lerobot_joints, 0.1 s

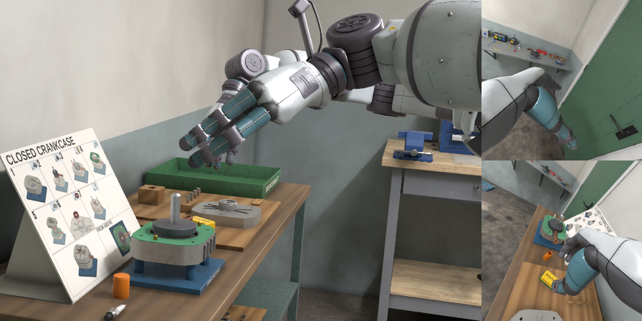R joints 111 60 -78 101 110 -65 -37, 713 -223 1061, 2 3 -100, 27 96 3, 59, tips 21 18 153, 33 98 154, 9 98 154. L joints 78 114 -41 138 49 -78 153, 532 590 1235, 79 4 -61, 8 -100 4, 119, tips 21 14 152, 30 -130 154, 6 -130 154. Torso joints 439. Base. Camera 272 1553 1380, 21 -96 -17, -97 -23 7
{"right_j1.pos": 111.4, "right_j2.pos": 59.6, "right_j3.pos": -77.8, "right_j4.pos": 101.0, "right_j5.pos": 110.3, "right_j6.pos": -64.9, "right_j7.pos": -36.9, "right_grip.pos": 50, "right_thumb_x.pos": 21.5, "right_thumb_y.pos": 18.3, "right_thumb_z.pos": 152.9, "right_index_x.pos": 33.2, "right_index_y.pos": 98.4, "right_index_z.pos": 154.4, "right_middle_x.pos": 8.8, "right_middle_y.pos": 97.9, "right_middle_z.pos": 154.2, "left_j1.pos": 78.3, "left_j2.pos": 113.6, "left_j3.pos": -41.3, "left_j4.pos": 138.3, "left_j5.pos": 49.4, "left_j6.pos": -78.2, "left_j7.pos": 153.2, "left_grip.pos": 100, "left_thumb_x.pos": 21.4, "left_thumb_y.pos": 13.5, "left_thumb_z.pos": 151.9, "left_index_x.pos": 29.9, "left_index_y.pos": -129.6, "left_index_z.pos": 153.6, "left_middle_x.pos": 5.8, "left_middle_y.pos": -130.1, "left_middle_z.pos": 154.5, "t1.pos": 439.3, "forward.pos": 0.0, "left.pos": 0.0, "turn_left.pos": 0.0}

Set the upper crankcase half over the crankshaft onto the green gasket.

{"right_j1.pos": 110.0, "right_j2.pos": 58.5, "right_j3.pos": -76.2, "right_j4.pos": 95.8, "right_j5.pos": 115.6, "right_j6.pos": -71.8, "right_j7.pos": -50.4, "right_grip.pos": 50, "right_thumb_x.pos": 21.6, "right_thumb_y.pos": 18.0, "right_thumb_z.pos": 152.9, "right_index_x.pos": 33.1, "right_index_y.pos": 98.6, "right_index_z.pos": 154.4, "right_middle_x.pos": 8.8, "right_middle_y.pos": 98.0, "right_middle_z.pos": 154.1, "left_j1.pos": 78.3, "left_j2.pos": 113.5, "left_j3.pos": -41.3, "left_j4.pos": 138.3, "left_j5.pos": 49.4, "left_j6.pos": -78.3, "left_j7.pos": 153.2, "left_grip.pos": 100, "left_thumb_x.pos": 21.3, "left_thumb_y.pos": 13.5, "left_thumb_z.pos": 151.9, "left_index_x.pos": 29.9, "left_index_y.pos": -129.5, "left_index_z.pos": 153.6, "left_middle_x.pos": 5.8, "left_middle_y.pos": -130.0, "left_middle_z.pos": 154.5, "t1.pos": 439.3, "forward.pos": 0.1, "left.pos": 0.0, "turn_left.pos": 0.0}
